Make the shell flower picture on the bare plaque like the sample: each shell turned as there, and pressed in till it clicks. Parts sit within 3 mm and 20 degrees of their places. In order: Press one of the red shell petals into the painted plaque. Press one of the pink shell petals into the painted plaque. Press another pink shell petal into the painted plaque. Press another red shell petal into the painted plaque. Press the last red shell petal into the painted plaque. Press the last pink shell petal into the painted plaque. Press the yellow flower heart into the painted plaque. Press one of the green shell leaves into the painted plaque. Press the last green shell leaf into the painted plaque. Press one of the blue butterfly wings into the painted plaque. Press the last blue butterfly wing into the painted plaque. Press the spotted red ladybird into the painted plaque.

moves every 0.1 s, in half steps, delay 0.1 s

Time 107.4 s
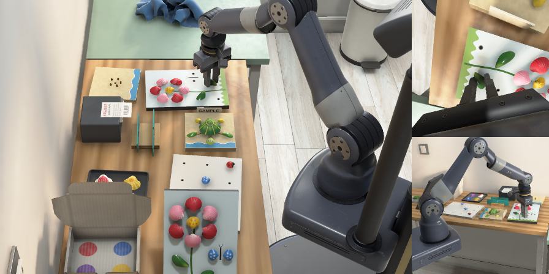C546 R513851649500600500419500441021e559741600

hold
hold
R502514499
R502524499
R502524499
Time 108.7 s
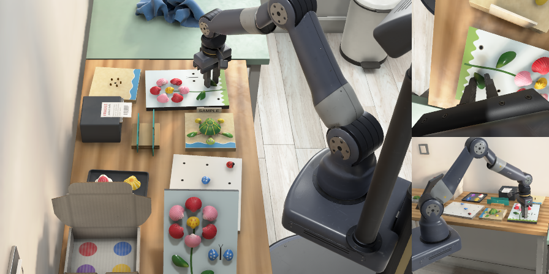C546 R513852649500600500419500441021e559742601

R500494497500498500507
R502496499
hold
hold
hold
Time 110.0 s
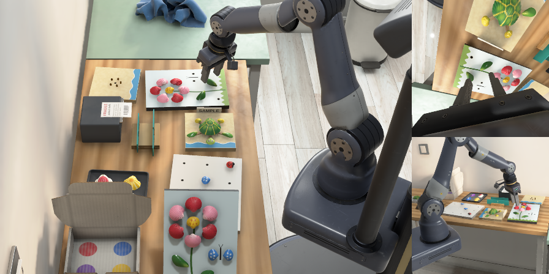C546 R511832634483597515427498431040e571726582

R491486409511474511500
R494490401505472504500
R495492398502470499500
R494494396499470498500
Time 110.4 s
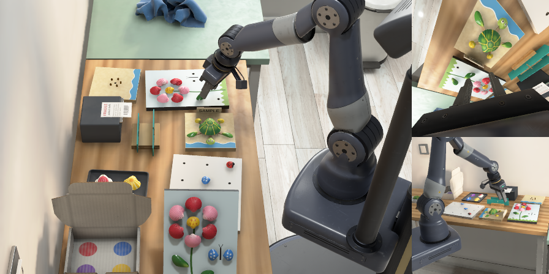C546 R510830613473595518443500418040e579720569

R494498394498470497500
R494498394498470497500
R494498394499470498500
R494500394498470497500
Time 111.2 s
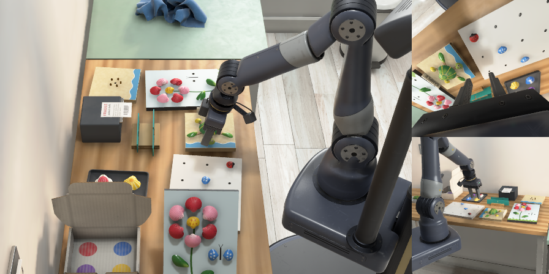C546 R510831568479598504483501401040e585717556

R501536423493484475500
R504544434496488475500
R503546455497494482500
R502542476498498491500
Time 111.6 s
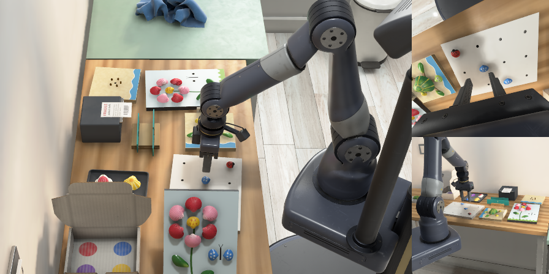C546 R511839552498600500495500400040e573720553

R501524492
hold
hold
hold
hold
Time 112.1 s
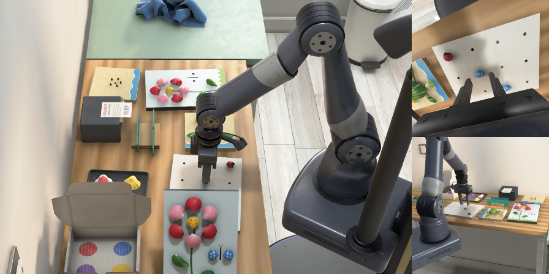C546 R511843550500600500495500400040e567722552

hold
R501500502
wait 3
R502514503
R502530503
R501534502
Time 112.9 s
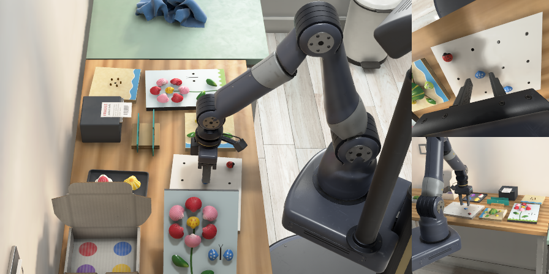C546 R511846551500600500495500400040e566722552

R503530500
R503520500
R500510500
hold
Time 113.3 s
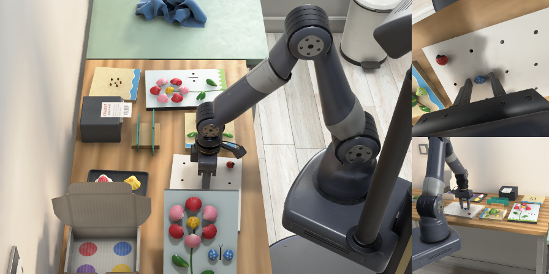C546 R511851551500600500495500400040e561725552

hold
R503498500500500500476
hold
hold
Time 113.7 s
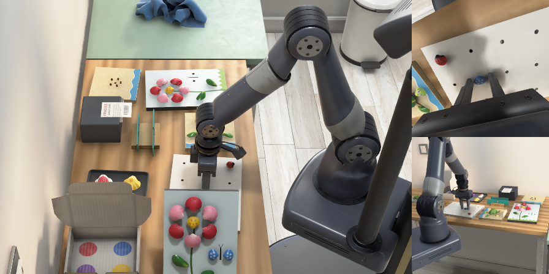C546 R511852551500600500495500400032e561725552

hold
hold
hold
R501484502
R501466504
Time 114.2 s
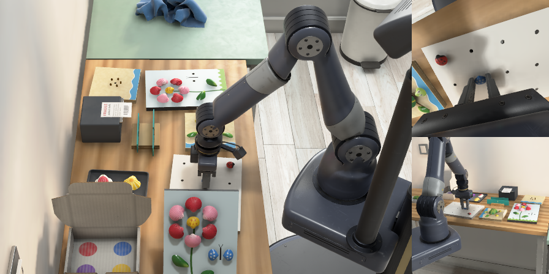C546 R511851551500600500495500400026e561725552

R500444513500500503500
R498428524500504507500
R495430549501510517500
R490442573502516526500
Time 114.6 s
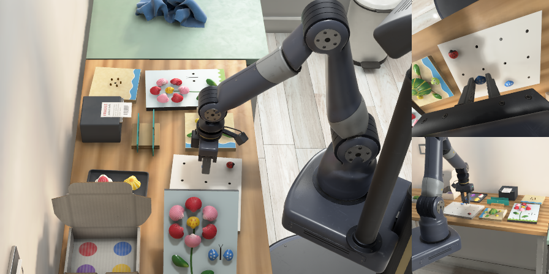C546 R510839554496600500493500400026e570721553

R489462581504522528500
R488474580504526525500
R490482579504530522500
R493488579505532519500
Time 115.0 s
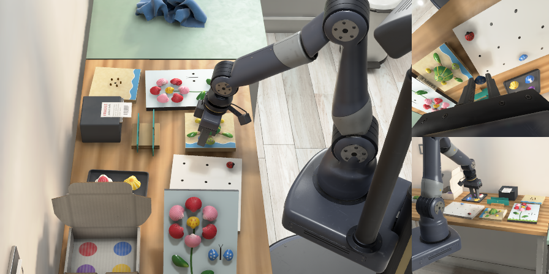C546 R507831572477597504476498403026e581717557

R493490583501532512500
R494492588498534507500
R495496592496538505500
R495498592498538504500
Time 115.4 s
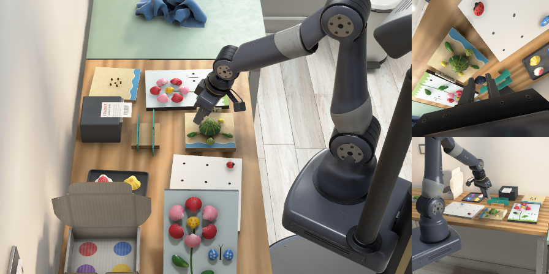C546 R504829590471595510452495413026e582718560

R495500589498536504500
R495500589496536505500
R497500591496536505500
R497500591496536505500
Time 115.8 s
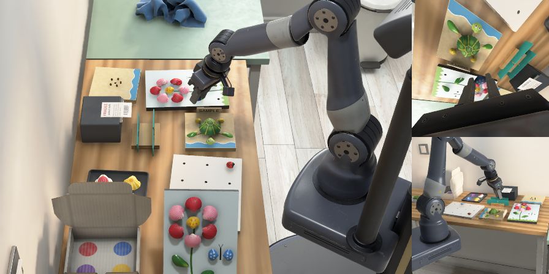C546 R502829610471595516429490430026e577720567

R495502589496536505500
R495502589496536505500
R495504589496536505500
R497506585494534502500
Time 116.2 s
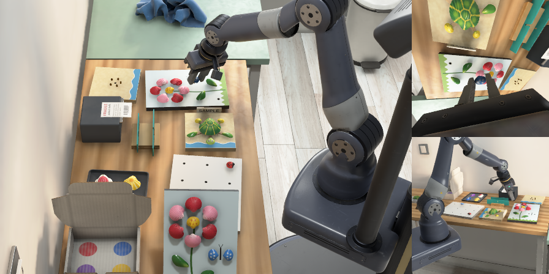C546 R500830630473594520413485452026e571724576

R499510577489532496500
R500514568483530491500
R503520566482526486500
R503524566479524483500
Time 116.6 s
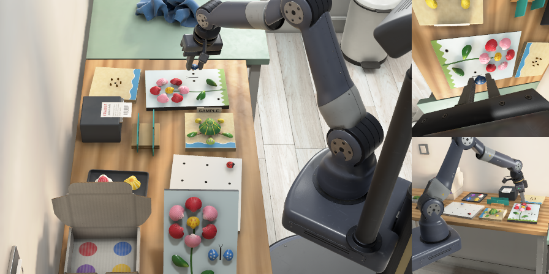C546 R499832646482597516404486476026e565731587

R503534563478520481500
R502542559481516482500
R500544540487510487500
R503540523492504493500
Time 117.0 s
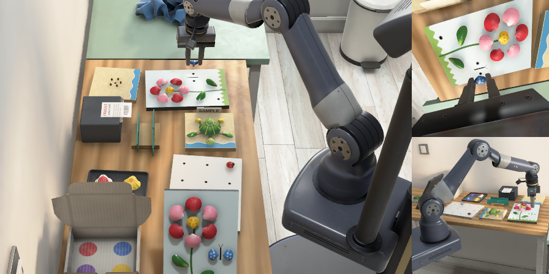C546 R499841660498600502401498490026e555745602

R502524509498500497500
hold
hold
R502498499
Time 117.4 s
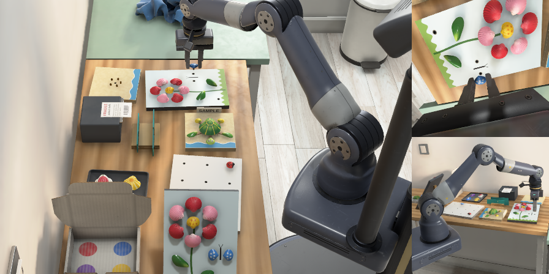C546 R499845662500600500400500491026e553752606

hold
hold
hold
R502498496
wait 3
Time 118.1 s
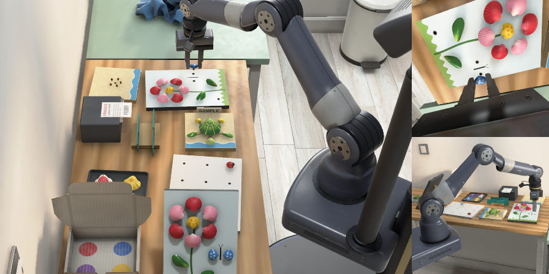C546 R499845661500600500400500491026e553752606

R500508500
R500520500
R502522499
R502518499
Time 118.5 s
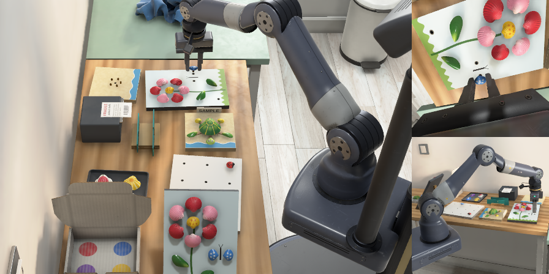C546 R499848661500600500400500491026e552753607

R500514500
R502514499
R502508499
R502502499
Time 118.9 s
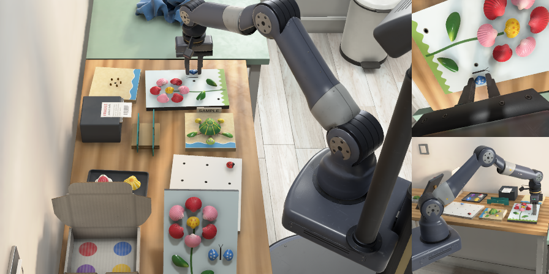C546 R499851661500600500400500491026e551754608

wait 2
R502510499
R502518499
R502528499
R502534499
R500534497
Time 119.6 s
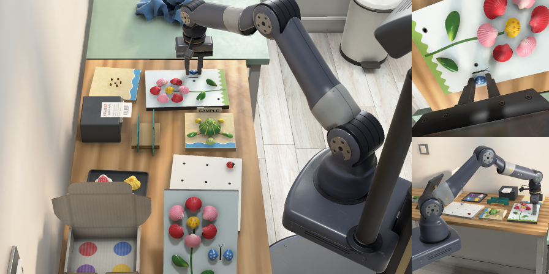C546 R499852662500600501400500491026e551755608

R500534497
hold
hold
R500512497
R500496497
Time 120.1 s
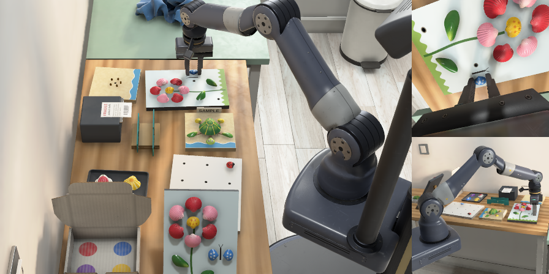C546 R499852662500600501400500491026e551755608

R500492497
hold
hold
R500492497498500501510
R500492497498500501507
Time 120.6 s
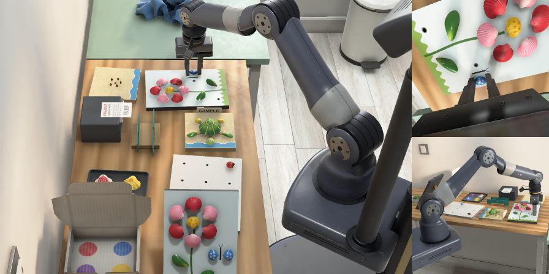C546 R499852662500600500400500491026e551755608

hold
hold
hold
hold
R502472499
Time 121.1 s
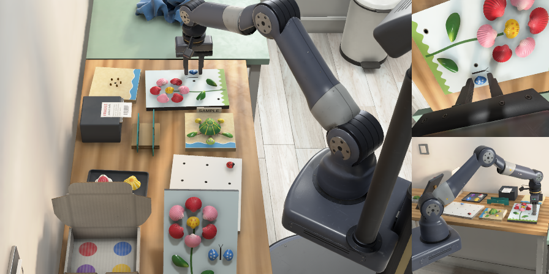C546 R499851661500600500400500491033e551754608

R502444493501500502507
R496432472510496510500
R493434448518492517500
R492446433523486520500
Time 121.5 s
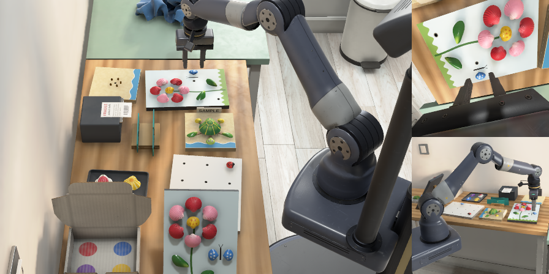C546 R498842659497600503401497490040e554747603

R489462430523482520500
R489472430520478520500
R490478427518474517500
R492482420515470509500
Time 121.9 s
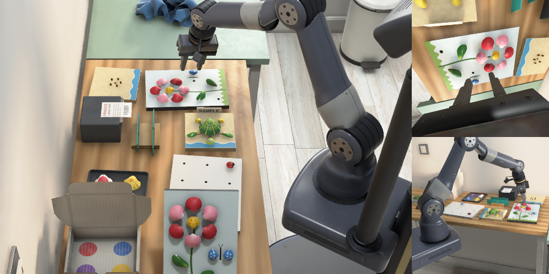C546 R497833644480596517404485476040e563732588

R493486412510468503500
R492490405504466499500
R493494402502464496500
R494496404504464495500
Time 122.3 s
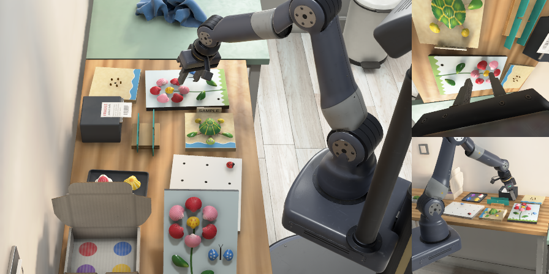C546 R495830625471594519414484452040e569725576

R494496401504464495500
R493496402502466496500
R493496402502464496500
R493498402503464498500
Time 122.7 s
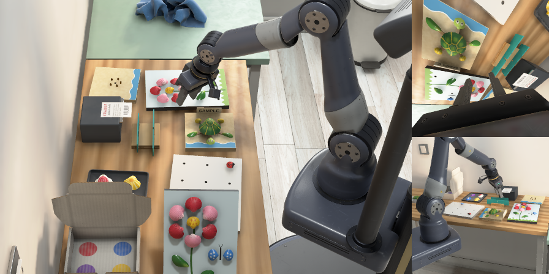C546 R494829603470594514429488430040e572721567

R494500401503466498500
R493498402503464498500
R493500402502464499500
R494502404500464497500
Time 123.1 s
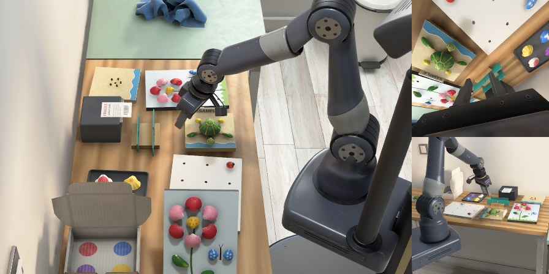C546 R493829581469595509451492413040e575720560

R496504402502464496500
R498508408501468489500
R501512419498472481500
R500518422499474476500
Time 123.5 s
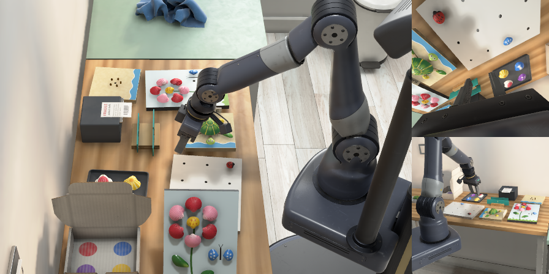C546 R493830560472596503475496403040e574719555

R500524422499478473500
R503532425499482473500
R503538432499488476500
R503542452499494483500
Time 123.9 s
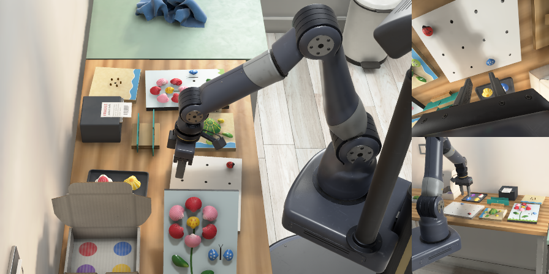C546 R494835543491600500492499400040e564723550

R502540473500496490500
R501524489
hold
hold
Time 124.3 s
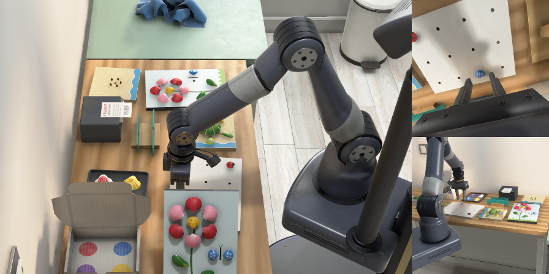C546 R494843535500600500495500400040e556728546

hold
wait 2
R501498504
hold
hold
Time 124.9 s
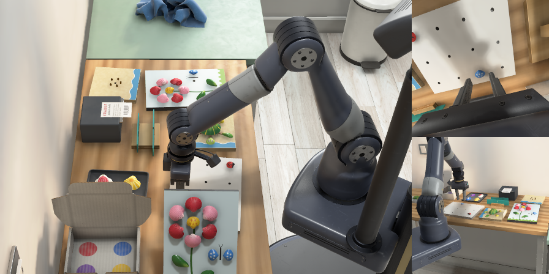C546 R494843536500600500495500400040e556728546

hold
R503514500
R503530500
R503536500
R501530502
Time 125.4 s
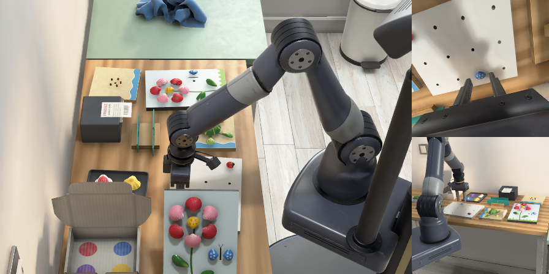C546 R494847536500600500495500400040e554729546

R501518502
R503510500
hold
hold
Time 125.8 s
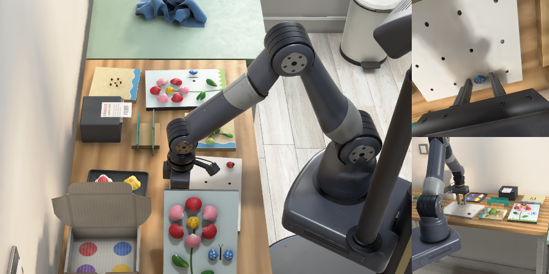C546 R494852536500600500495500400040e551731545

R501498502500500500476
hold
hold
hold
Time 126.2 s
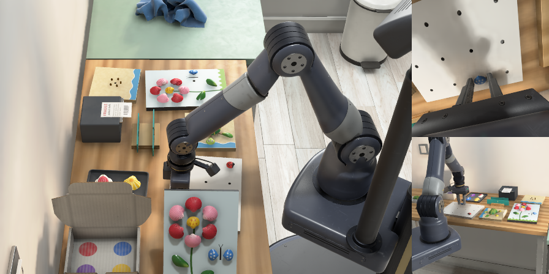C546 R494852536500600500495500400028e551731545

hold
hold
R503484500
R502464503
R503440513501498504500
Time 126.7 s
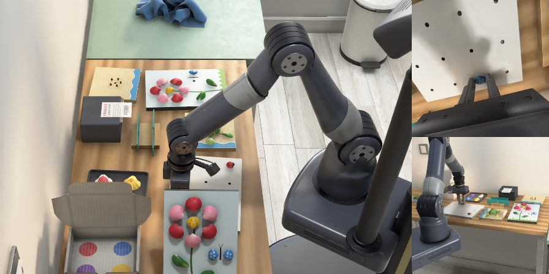C546 R494851536500600500495500400026e552731545

R502426529500496510500
R502432552499490518500
R501446570501482524500
R500462576505476526500
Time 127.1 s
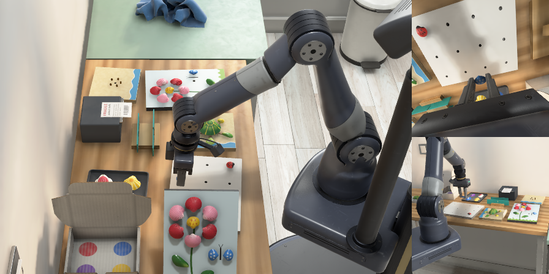C546 R494837542492600499499499400026e563724549

R500474573511474524500
R501482570513472520500
R502488569515470516500
R505492572517470509500
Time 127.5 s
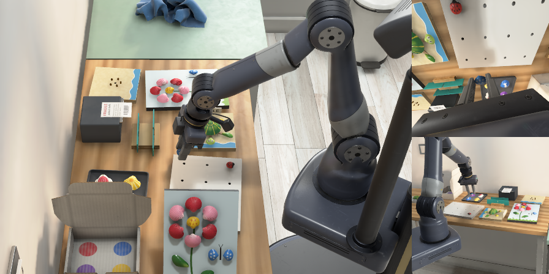C546 R493831558474597501519506402026e573720554

R504492575518468504500
R507494578519468498500
R509496577519468495500
R509498577518468494500
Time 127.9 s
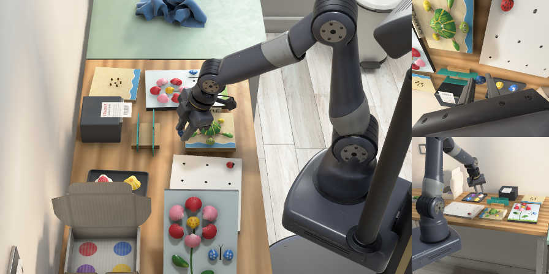C546 R493829574468595506541519411026e575719558

R507498578518468494500
R507500578518466494500
R509500577518466494500
R509500577518468494500
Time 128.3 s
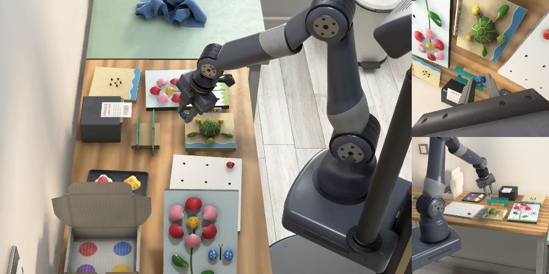C546 R494829591470595511563528427026e574720563

R507498575516468495500
R509500577517468492500
R509502577517468492500
R507502575517468492500
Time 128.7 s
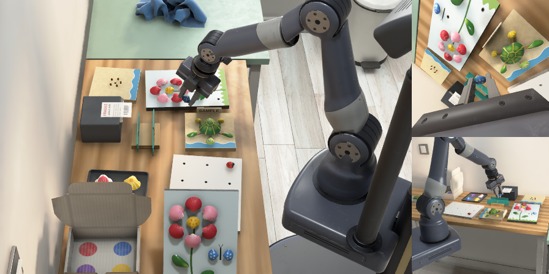C546 R495829608471594515580533449026e572722569

R509502577515466491500
R509504574514466489500
R508506572512468486500
R510510568504470482500
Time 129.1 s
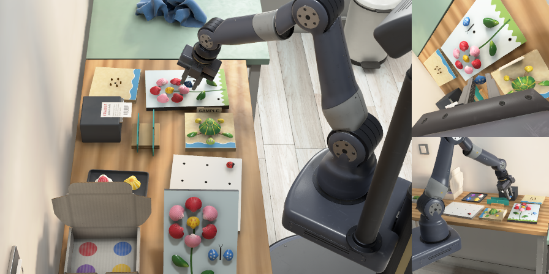C546 R496830625472594518592532475026e569725576

R512512564499472478500
R513518563495474476500
R512524564490476475500
R513534563486480475500
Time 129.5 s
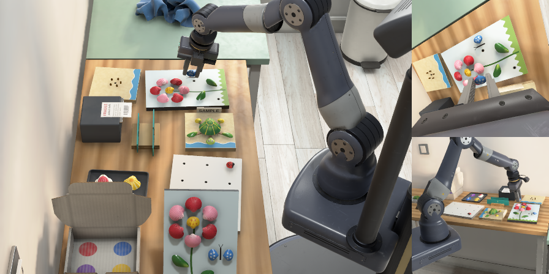C546 R497833639483598513598517497026e563731586

R514540560483484478500
R511544544486490485500
R505542526493496490500
R503524510
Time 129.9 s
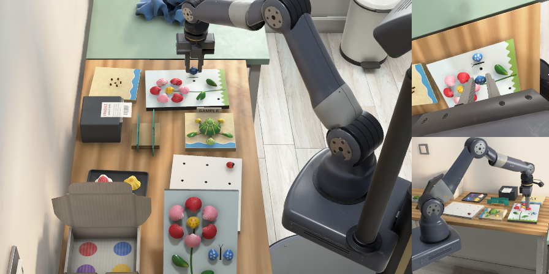C546 R499842652498600501600502508026e555744600

hold
hold
hold
hold
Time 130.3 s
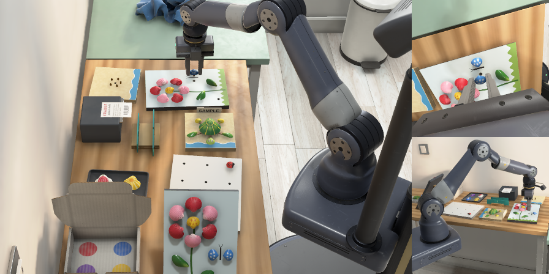C546 R499845653500600500600500509026e553747602

hold
hold
R500498497
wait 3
R503510498
R503522498
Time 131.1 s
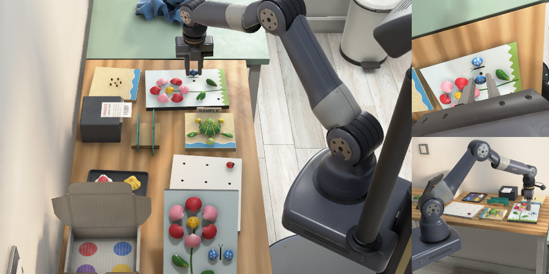C546 R499845653500600500600500509026e553747601

R504522499
R503518500
R502516499
R502514499
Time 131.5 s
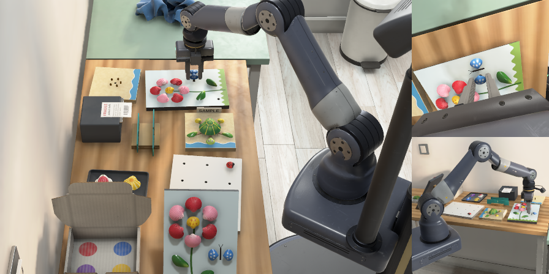C546 R499849653500600500600500508026e552748602

R502508499
R500502497498498501500
hold
R500500497500500500500
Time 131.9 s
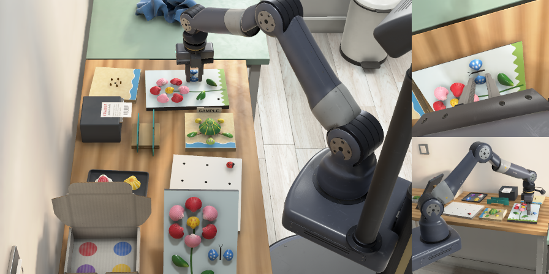C546 R500851653500600500600500509026e552749603

hold
hold
R500508497
R500516497
R500526497
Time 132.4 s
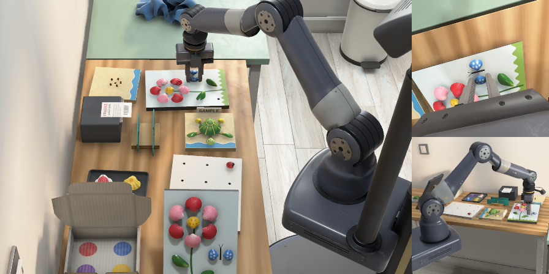C546 R500851653500600500600500509026e552749603

R500532497
R500534497
hold
hold
